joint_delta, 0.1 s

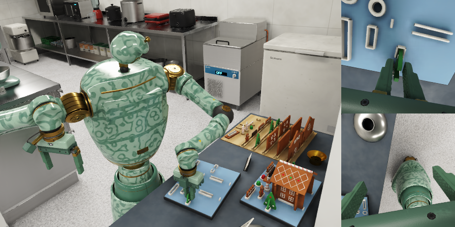R joints 152 80 -117 126 158 -131 144, 361 -361 322, 0 0 -100, -76 -65 0, 110. L joints 77 18 -85 93 102 -108 42, 474 40 50, 0 0 -100, 92 40 0, 17. Torso joints 258. Base. Camera 1183 -416 871, -77 44 -47, 53 84 -9

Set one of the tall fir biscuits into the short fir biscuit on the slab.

L504501500504505497503500 B500500500
